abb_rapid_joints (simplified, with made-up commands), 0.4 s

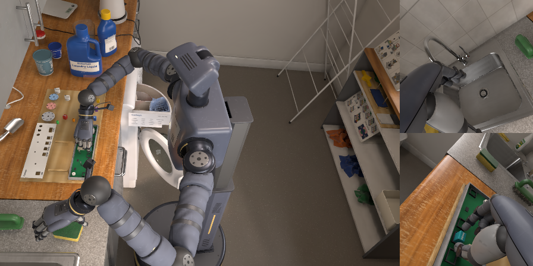R joints 49 57 -68 106 95 -51 -48, 454 -166 47, 1 7 -100, 15 99 7, 12, tips 15 28 125, 15 65 126, 7 44 74, -10 40 66, -22 39 60. L joints 81 72 -42 108 79 -98 29, 489 388 402, 0 0 -100, -100 0 0, 96, tips 15 12 123, 21 -106 124, 4 -106 125, -13 -107 122, -28 -104 102. Torso joints 824. Base. Camera 323 920 1431, -21 -62 -76, -98 17 13
T_ROB_R: MoveAbsJ [49.2,57.0,-68.1,105.6,95.1,-51.3,-47.5], v10, fine, tool0;
T_ROB_R: g_MoveTo 11.6;
T_ROB_R: Set_thumb [14.8,27.9,124.6];
T_ROB_R: Set_index [15.4,65.5,125.7];
T_ROB_R: Set_middle [6.6,43.5,73.6];
T_ROB_R: Set_ring [-9.7,40.3,66.0];
T_ROB_R: Set_little [-21.7,39.1,59.6];
T_ROB_L: MoveAbsJ [81.5,72.1,-41.7,107.5,79.1,-97.8,29.1], v10, fine, tool0;
T_ROB_L: g_MoveTo 96.0;
T_ROB_L: Set_thumb [15.1,12.0,123.1];
T_ROB_L: Set_index [21.1,-105.7,124.2];
T_ROB_L: Set_middle [4.0,-106.2,125.3];
T_ROB_L: Set_ring [-12.5,-106.9,121.5];
T_ROB_L: Set_little [-28.1,-104.4,102.2];
Set_torso [824.4];
Set_base [0.0,0.0,0.0];

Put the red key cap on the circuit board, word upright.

T_ROB_R: MoveAbsJ [51.3,59.8,-65.4,103.5,98.6,-54.8,-48.0], v150, fine, tool0;
T_ROB_R: Set_thumb [15.0,28.3,124.7];
T_ROB_R: Set_middle [6.5,43.6,73.8];
T_ROB_R: Set_ring [-9.7,40.3,65.5];
T_ROB_R: Set_little [-21.6,39.1,59.7];
T_ROB_L: MoveAbsJ [81.5,72.0,-41.7,107.5,79.0,-97.8,29.2], v10, fine, tool0;
